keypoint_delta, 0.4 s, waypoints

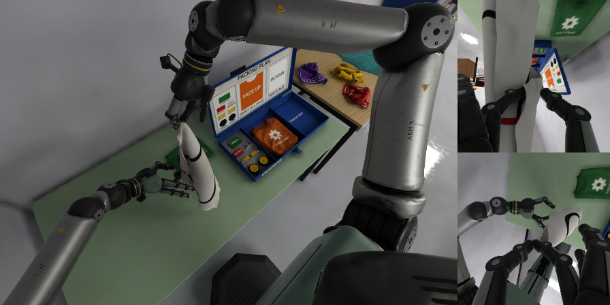R -117 415 344, -37 89 -26, 48 42 77, 0, tips 0 -9 145, 23 78 145, 0 3 148, -23 77 145. L -184 694 339, 56 56 61, -69 -10 72, 20, tips 0 20 144, 23 -100 131, 0 -18 146, -23 -102 129. Base. Camera 1053, 2 85 52, 100 -3 0

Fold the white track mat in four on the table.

R500500500t500516492i500500500m500473484r500500500 L500500499503500496495499504t500497500i500498498m500504500r500500500 B500500500
